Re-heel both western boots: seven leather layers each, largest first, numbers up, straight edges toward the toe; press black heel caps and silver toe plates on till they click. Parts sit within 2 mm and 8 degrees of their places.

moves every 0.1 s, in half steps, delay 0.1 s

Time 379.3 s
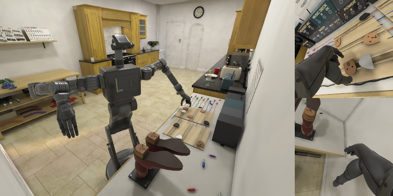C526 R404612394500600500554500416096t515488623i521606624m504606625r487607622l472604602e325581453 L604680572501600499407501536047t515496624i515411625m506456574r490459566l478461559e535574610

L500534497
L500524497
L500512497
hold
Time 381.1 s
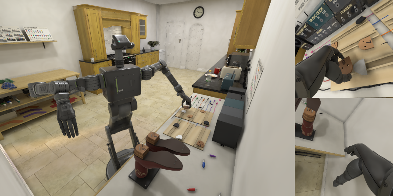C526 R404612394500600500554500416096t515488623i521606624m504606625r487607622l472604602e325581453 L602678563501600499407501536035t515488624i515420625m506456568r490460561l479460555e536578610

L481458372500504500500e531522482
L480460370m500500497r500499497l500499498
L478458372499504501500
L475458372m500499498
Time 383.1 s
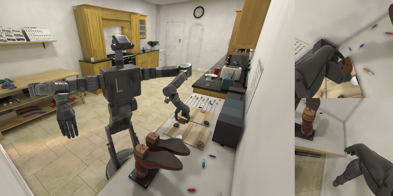C526 R404612394500600500554500416096t515488623i521606624m504606625r487607622l472604602e324582453 L556633439501600500411501545035t515488624i515420625m506455563r490458556l478458551e575567516

L411458410499504501500e445480393
L409460413e437476398
L406470416499504499500
L402480415
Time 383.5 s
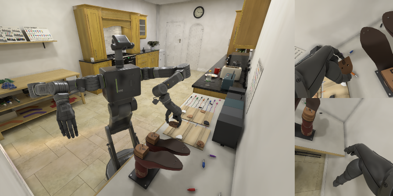C526 R404612393500600500554500416096t515488623i521606624m504606625r487607622l472604602e324582453 L537625419500600500412501547035t515488624i515420625m506455563r490458556l478458551e564562493

L399492418500504500500
L397496419e404506415
L396498421499504501500e398508422
L395498422e393524429
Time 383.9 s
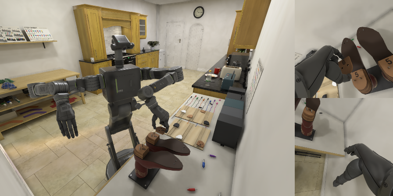C526 R404612393500600500554500416096t515488623i521606624m504606625r487607622l472604602e324582453 L516622401501600500413501549035t515488624i515420625m506455563r490458556l478458551e546563473

L402502429497504500500e397548438
L416510440e405554452
L447524463
L477534484
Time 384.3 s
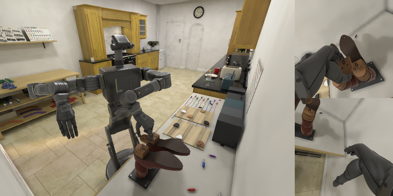C526 R403612393500600500554500416096t515488623i521606624m504606625r487607622l472604602e324581453 L495623386501600500414501551035t515488624i515420625m506455563r490458556l478458551e525571460

L497528494
L503508500
hold
hold
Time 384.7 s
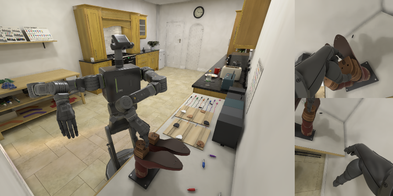C526 R404612394500600500554500416096t515488623i521606624m504606625r487607622l472604602e324581453 L492628383501600499414501551035t515488624i515420625m506455563r490458556l478458551e520574459

hold
hold
hold
L504498507
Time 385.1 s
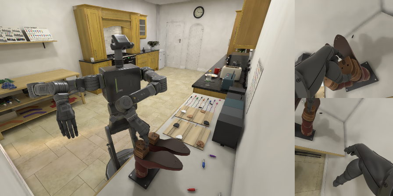C526 R404612393500600500554500416096t515488623i521606624m504606625r487607622l472604602e324581453 L491628383501600499414501551035t515488624i515420625m506455563r490458556l478458551e520574459

hold
hold
hold
L501500501503500500500
L500504500
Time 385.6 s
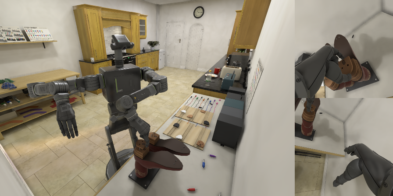C526 R404612394500600500554500416096t515488623i521606624m504606625r487607622l472604602e324581453 L492628384501600499414501551035t515488624i515420625m506455563r490458556l478458551e521574459

L501510501
L501514501e494516497
L503518503e497524497
L502520504e496528499
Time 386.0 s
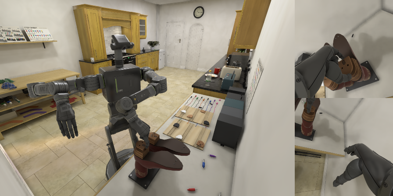C526 R404612393500600500554500416096t515488623i521606624m504606625r487607622l472604602e324581453 L492630383501600500414501551035t515488624i515420625m506455563r490458556l478458551e520576459

L500514503
hold
hold
hold
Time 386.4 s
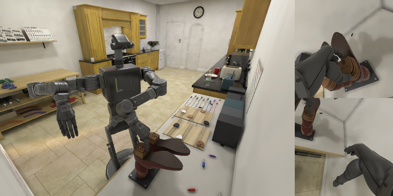C526 R404612393500600500554500416096t515488623i521606624m504606625r487607622l472604602e324581453 L492634384501600500414501551035t515488624i515420625m506455563r490458556l478458551e520580458

Lt500493500i501507500r500499500
L503500503t500498500i500502500
L503498503t500501500i500499500r500501500
L503492503t500501500i500499500r500501500
L500468503t500502500i500498500
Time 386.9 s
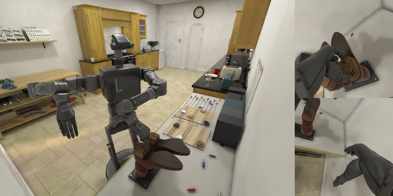C526 R404612393500600500554500416096t515488623i521606624m504606625r487607622l472604602e324581453 L492633384501600500414501551037t515489624i515419625m506455563r490458556l478458551e521580459

L506446508t500503500i500498500
L533442532500508500500t500505500i500494500m500500502r500500501l500501501
L565450559500516500500i500495500m500501505r500501502l500500503e599472541
L591468581501520501500t500502500m500500506r500501506l500501504e622476560
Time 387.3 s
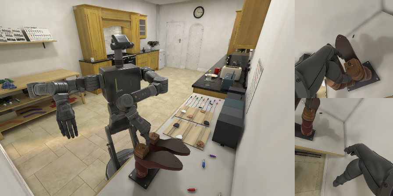C526 R403612393500600500554500416096t515488623i521606624m504606625r487607622l472604602e324581453 L494625386501600500415501553041t515492624i515416625m506455563r490459557l478458551e525576460

L603486592501522501500m500500506r500501505e627486579
L606494595501524501500m500500506l501502505
L604494596501526501500m500501505r500500502l501502503
L603494595503526500500r500500502l501501503
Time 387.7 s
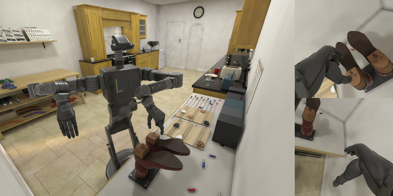C526 R404612394500600500554500416096t515488623i521606624m504606625r487607622l472604602e325582453 L517621406501600499426501568045t515494624i515413625m506456572r490460562l478460557e558573482

L603494595503524500500r500500502e592500629
L603494595501524501500r500500502l500500502e577496639
L603494595500524500500r500500502l500500501
L603496595501524501500
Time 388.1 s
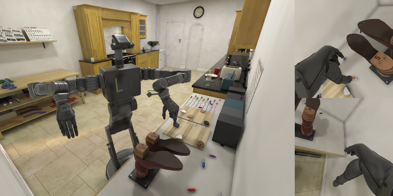C526 R404612393500600500554500416096t515488623i521606624m504606625r487607622l472604602e324581453 L536619423501600500438500579044t515494624i515413625m506456574r490460564l479461559e572573504

L604492593501524501500
L604494593501524501500
L604494593500524500500
L604494593500524500500e485504640
